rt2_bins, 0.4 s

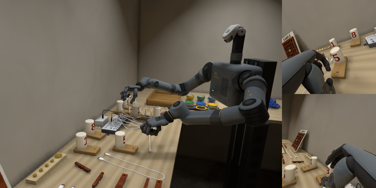R 672 -151 209, 31 61 -73, 87 11 47, 34, tips 17 21 124, 26 72 125, 6 72 124, -13 40 67. L 598 144 101, 27 -16 -95, -96 -12 -26, 9, tips 17 -29 108, 25 -64 109, 6 -44 75, -13 -40 67. Base. Camera 826 1158 607, -17 -95 -26, -99 17 3

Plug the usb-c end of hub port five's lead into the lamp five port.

0 94 152 155 194 112 131 165 128 128 128 128 128 128 128 128 128 128 128 128 124 143 99 154 176 120 233 128 128 128 128 128 128 128 128 128 128 128 128 128 128 128
